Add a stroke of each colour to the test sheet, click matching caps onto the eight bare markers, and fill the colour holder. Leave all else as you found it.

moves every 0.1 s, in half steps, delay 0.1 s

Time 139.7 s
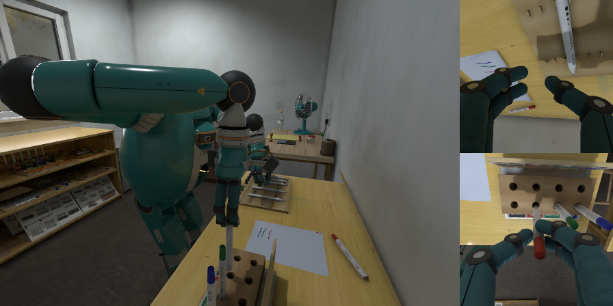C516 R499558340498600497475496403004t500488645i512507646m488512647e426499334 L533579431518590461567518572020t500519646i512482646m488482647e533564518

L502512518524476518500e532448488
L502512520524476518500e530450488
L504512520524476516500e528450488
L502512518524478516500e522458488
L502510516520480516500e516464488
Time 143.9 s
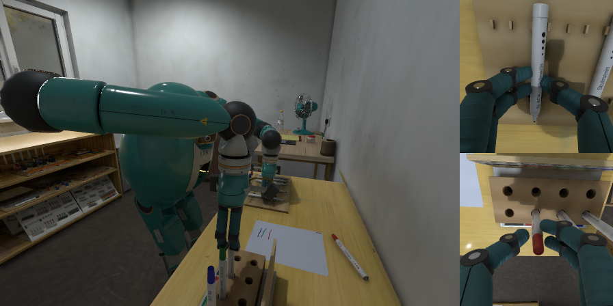C516 R500570339498600497475497403016t500482645i512514646m488517647e427503333 L538598438500600500534500594008t500513645i512488646m488488646e543546513

R500470500 L502476498
R500458500e500476504 L500468496498498502500
R500452500e498476502 L498462490494494508500
R500454500e498486502 L496458482490492512500
R498470500 L494464474488488518500
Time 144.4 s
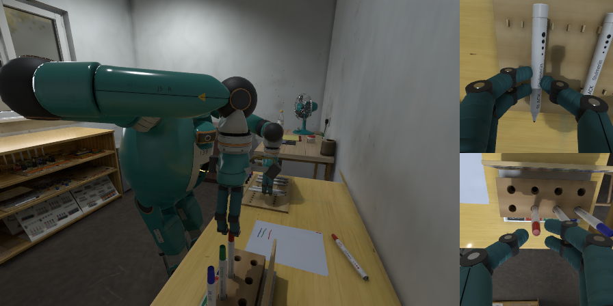C516 R500560339498600497475497403019t500482645i512518646m488518647e426499334 L537591436496600497531504595008t500513645i512488646m488488646e544544513

R500472498 L496458464484486522500
R500490500 L492470462482484526500
L490472458480482526500
L490478456480482526500
R500500500 L490486454478482528500
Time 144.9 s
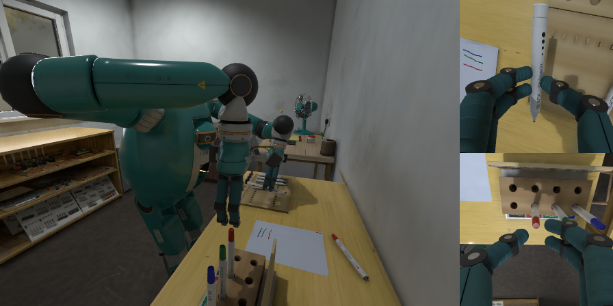C516 R500556339498600497475497403019t500482645i512518646m488518647e426498334 L534581426477595480515524596008t500513645i512488646m488488646e543545511

L488492452478482528500
L488498450480482528500
L488502448480482526500
L488504448478482526500
L488504448478482526500
